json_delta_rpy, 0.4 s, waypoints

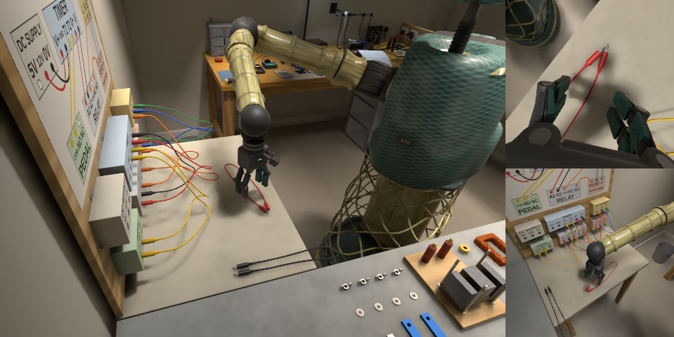R 667 -260 60, 1 0 -100, 100 0 1, 74. Base. Camera 1172 254 676, -56 -57 -61, -73 69 3

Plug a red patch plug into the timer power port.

{"arm": {"position": {"x": 8.8, "y": 20.3, "z": -34.5}, "rotation": {"roll": 0.1, "pitch": 0.2, "yaw": -0.6}, "grip": 0.13}}
